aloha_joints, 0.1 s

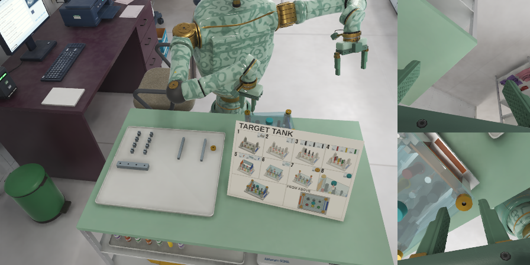R joints 86 26 -73 116 132 -131 2, 400 -70 143, -1 2 -100, -73 -68 -1, 39. L joints 131 85 -106 127 119 -102 74, 428 378 232, 38 0 -92, 0 100 0, 110. Torso joints 308. Base. Camera 1312 -477 1056, -67 13 -73, 28 96 -8
[2.287, 1.483, -1.848, 2.221, 2.078, -1.783, 1.296, 1.00, 1.494, 0.448, -1.280, 2.019, 2.305, -2.283, 0.039, 0.36, 0.308, 0.000, 0.000, 0.000]

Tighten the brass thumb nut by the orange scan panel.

[2.290, 1.484, -1.846, 2.222, 2.082, -1.787, 1.297, 1.00, 1.423, 0.426, -1.199, 2.023, 2.354, -2.419, -0.346, 0.36, 0.307, 0.000, 0.000, 0.000]
